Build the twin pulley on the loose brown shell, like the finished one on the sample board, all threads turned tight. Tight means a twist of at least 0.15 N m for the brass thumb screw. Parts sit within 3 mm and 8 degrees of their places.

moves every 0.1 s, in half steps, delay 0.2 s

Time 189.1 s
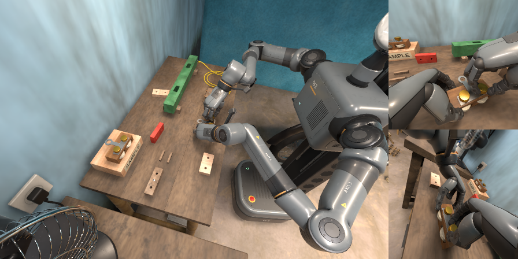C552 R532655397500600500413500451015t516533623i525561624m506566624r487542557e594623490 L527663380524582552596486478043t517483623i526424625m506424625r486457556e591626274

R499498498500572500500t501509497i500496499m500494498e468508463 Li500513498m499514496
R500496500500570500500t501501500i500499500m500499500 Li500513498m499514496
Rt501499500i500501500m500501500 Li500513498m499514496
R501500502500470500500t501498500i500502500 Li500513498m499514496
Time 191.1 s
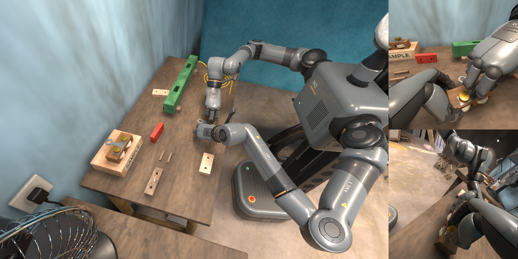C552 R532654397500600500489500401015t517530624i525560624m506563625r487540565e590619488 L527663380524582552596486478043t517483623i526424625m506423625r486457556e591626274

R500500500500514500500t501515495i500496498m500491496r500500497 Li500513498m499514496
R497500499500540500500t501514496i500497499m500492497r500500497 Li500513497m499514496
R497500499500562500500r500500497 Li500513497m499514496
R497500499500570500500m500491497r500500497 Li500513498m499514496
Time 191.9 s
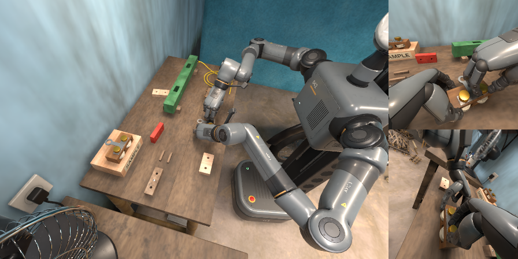C552 R532654397500600500427500431015t514531623i525559623m506564625r487541558e594619492 L527663380524582552596486478043t517483623i526423625m506423625r486457556e591626274

Rm500486494r500501499 Li500513498m499514496
Li500513498m499514496
Li500513498m499514496
Rr500501499 Li500513498m499514496
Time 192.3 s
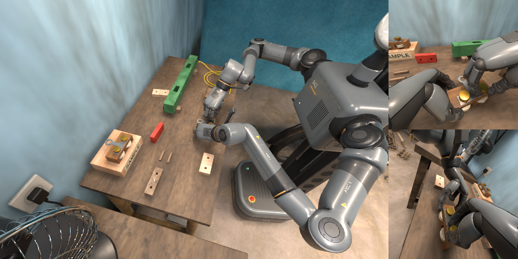C552 R532654397500600500432500427013t518532623i525559623m506564625r487542557e594619492 L527663380524582552596486478043t517483623i526423625m506424625r486457556e591626274

Rt502516495m500487495 Li500513498m499514496
Rt501508498i500498500m500494498 Li500513498m499514496
R498500501t500499500i500501500m500499500r500499501 Li500513498m499514496
R497500502500492500500m500501500r500499501 Li500513498m499514496
R497500502500480500500t500499500i500502500m500502500 Li500513498m499514496
R497500502500480500500t500499500i500502500m500502500 Li500513498m499514496
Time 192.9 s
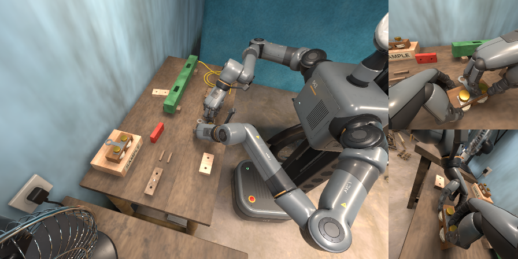C552 R531654397500600500433500425016t518530623i525560623m506565625r487542557e594619492 L527663380524582552596486478043t517483623i526423625m506423625r486457556e591626274

R497500502500488500500t500497500i500503500m500503500 Li500513498m499514496
Rt499496500i500504500m500503500 Li500513498m499514496
Rt498499500i500505501m500499499r500499502 Lt501474494i500513498m499514496
Rm500493499r500499510 Li500513498m499514496
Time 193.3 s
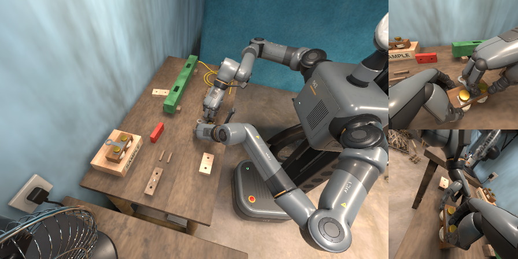C552 R531654398500600500441500419023t518527623i525564623m506569625r487542557e594619492 L527663380524582552596486478043t517483623i526423625m506423625r486457556e591626274

Rt499500500i500503501m500494499 Li500513498m499514496
Rm500495500 Li500513498m499514496
Rt500502500m500500499r500500502 Li500513498m499514496
Rt501508499i500497500m500498499r500500499 Lt503474494i500513498m499514496
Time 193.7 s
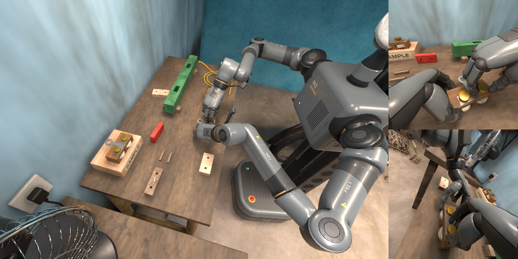C552 R531654397500600500441500419022t517527623i525567624m506563625r487541567e594619492 L527663380524582552596486478043t516483623i526424625m506423625r486457556e591626274

Rt501510498i500496499m500497498r500500497 Li500513498m499514496
Rt501507498i500497499m500498499 Li500513498m499514496
Rt501507498i500498499m500496499r500500497 Li500513498m499514496
Rt501508498i500498500r500500497 Li500513498m499514496
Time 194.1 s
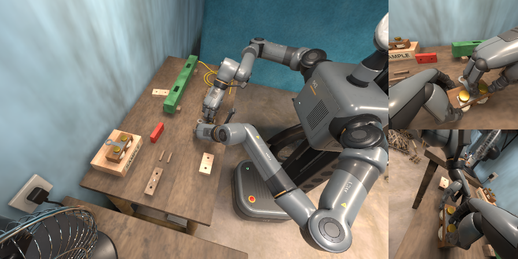C552 R531654398500600500441500419018t517530623i525564624m506563624r487541564e594619492 L527663380524582552596486478043t516483623i526424625m506423625r486457556e591626274

Rt501510498i500497500m500495499r500500497 Li500513498m499514496
Rt501511497m500494498r500500497 Li500513498m499514496
Rt502519494i499493498m500491496r500500497 Li500513498m499514496
Rt503527490i499489496m500487494 Li500513498m499514496
R502500499500508500500t503530488i499488496m500486494r500501497 Li500513498m499514496
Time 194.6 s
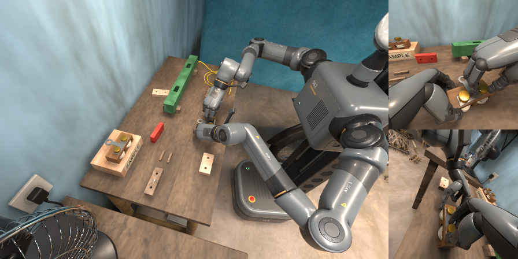C552 R531654398500600500441500419016t517530623i525563624m506562624r487541561e594619492 L527663380524582552596486478043t516483623i526424625m506423625r486457556e591626274

R502500499500520500500m500486494 Li500513498m499514496
R500500500500528500500t504530488i499488496m500485493 Li500513498m499514496
R499500498500530500500r500501499 Li500513498m499514496
R499500498501530502500 Li500513498m499514496
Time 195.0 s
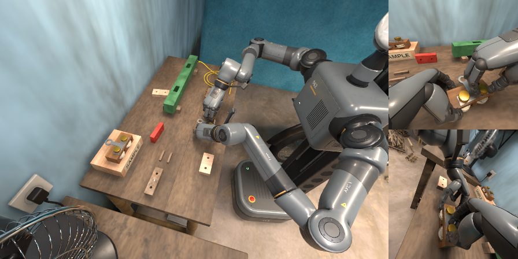C552 R531654398500600500434500425015t515531623i525562624m506562624r487542557e594619492 L527663380524582552596486478043t516483623i526424625m506423625r486457556e591626274

R500500500501530502500 Lt504474494i500513498m499514496
R498500501500526500500t509531487m500484492 Li500513498m499514496
R498500501500518500500 Li500513498m499514496
R498500501500514500500 Li500513497m499514496
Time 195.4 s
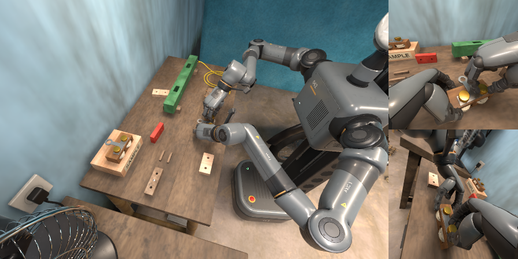C552 R531654397500600500419500441014t512531623i525561623m506562624r486542557e594621491 L527663380524582552596486478043t517483623i526423625m506423625r486457556e591626274

R498500501500512500500 Lt503474494i500513497m499514496
R500500500500510500500 Li500513498m499514496
R500500500500510500500t512531487m500483492 Li500513498m499514496
R500500500500512500500 Li500513498m499514496
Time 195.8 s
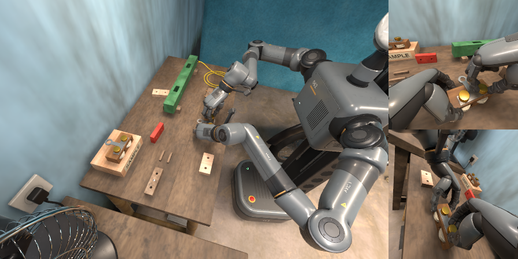C552 R531654397500600500414500450014t512531623i525561623m506562624r486542557e593621490 L527663380524582552596486477043t517483623i526423625m506423625r486457556e591626274

R500500500500500500500 L500500500i500513498m499514496
Li500513498m499514496
Li500513498m499514496
Li500513498m499514496
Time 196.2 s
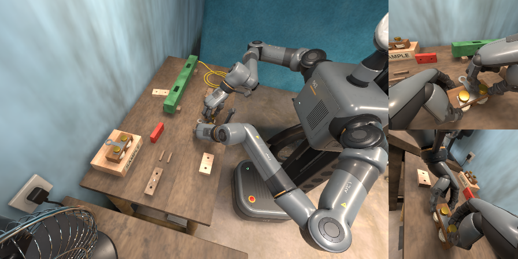C552 R531654397500600500413500451014t514531623i525561624m506562624r486542557e593622490 L527663380524582552596486477043t516483623i526423625m506423625r486457556e591626274

Li500513498m499514496
Rt510528490i499490497m500485493 Lt504477495i500512498m499513496
Rt505513496i500496498m500493497 Lt502489499i500505500m499506499
Rt500499500i500501500m500500501 Lt500501500i500499500m500500501
Rm500501500 Lt500501500m500499500
Rt500499500i500502500m500502500 Lt500501500i500498500m500499500
Rt501499499i500502500m500502499 Lt500501500i500498500m500498499
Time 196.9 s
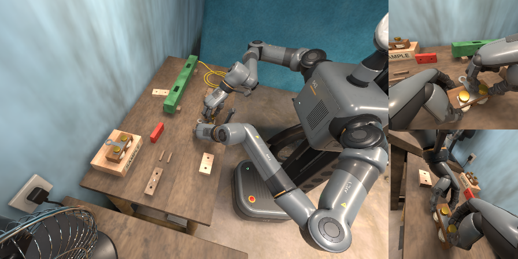C552 R531654397500600500413500451019t513528623i525563624m506563625r486542557e593622490 L527663380524582552596486478047t516485623i526422625m506421625r486457556e591626274

Rt501497500i500504500m500504500 Lt500503500i500496500m500496500
Rt502491500i501510501m500509500r500499504 Lt501509500i501493500m500492499r500502504
Rt503492500r500499505 Lt501507500i500495500m500495500r500503506
Rt502495500i500505500r500499505 Lt501504500r500502508
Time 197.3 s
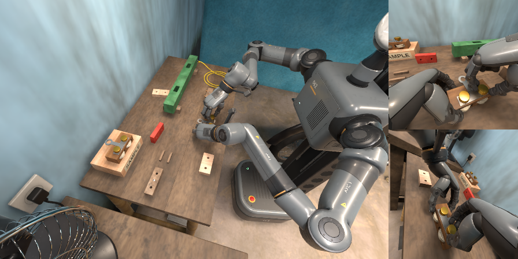C552 R531654397500600500413500451031t515523623i526570624m506570624r487542559e593622490 L527663380524582552596485478058t516490624i527416625m506415625r487458558e591626274

Ri500501500r500499506
Rt501501500r500499505 Lr500500505
hold
hold
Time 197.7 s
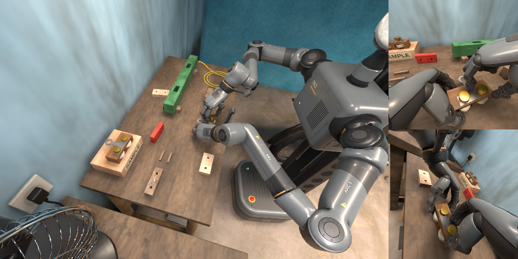C552 R531654397500600500413500451037t516520623i526573624m506573624r487540565e593622490 L527663380524582552596485478061t517492623i527415625m506414625r487460565e591626274

R500476500r500500501 L500476500
R501452504 L502450499498502501500
R507438524500502500500 L502434489492508506500
R510438548500506500500 L503434479484514508500
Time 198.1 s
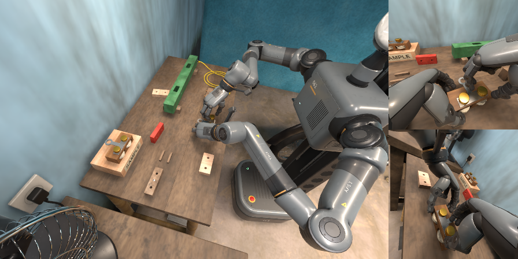C552 R531648398500600499413500451036t517521623i526573624m506573624r487540567e592619490 L527657379524583551596486477061t517492623i527415625m506414625r487460567e591624274

R514448572500510500500 L502446474481520510500
R519462586502512499500 L502460470477522513500
R517470587502512499500 L501468468477522515500
R516474578500510500500 L502470467477522515500
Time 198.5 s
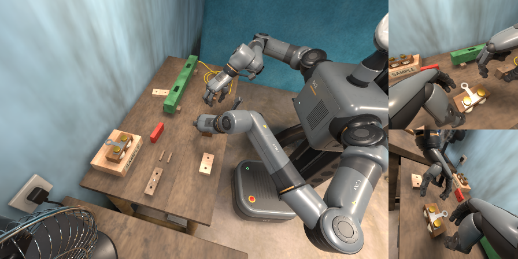C552 R534638412500600500410500457036t517521623i526573624m506573624r487540567e602612499 L527647374523590537594489466061t517492623i527415625m506414625r487460567e590615273

R513480559500508500500 L502470467478522517500
R508486541e537470516 L502470467479522519500e506484494
R503494519502502499500 L503470465479522519500e512470489
L504472466481520518500e517466486
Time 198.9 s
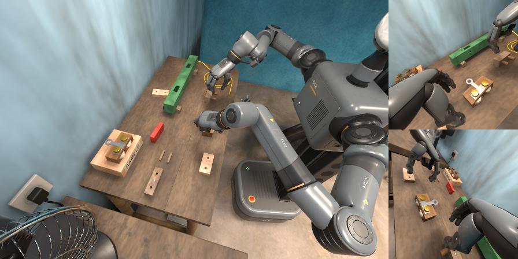C552 R537634426499600500407499462036t517521623i526573624m506573624r487540567e614605506 L527640365514598516587495451061t517492623i527415625m506414625r487460567e591609271

R500500500 L502472470482518517500e515468490
L502478474484516515500e513480491
L501482480489512512500
L501490487493508507500
